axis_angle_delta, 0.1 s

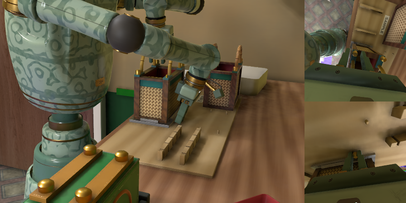R 450 -8 24, -30 -2 -95, 6 -100 0, 15. L 311 127 177, -1 21 -98, 100 6 0, 33. Base. Camera 753 -988 406, -36 88 -31, 92 39 3

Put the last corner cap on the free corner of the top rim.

right position: 0.0 0.0 0.6; rotation: 0.58 -0.77 0.28 0.1; gripper: 0.0
left position: 0.1 0.2 0.7; rotation: 1.00 -0.09 0.03 0.1
base: 0.0 0.0 0.0
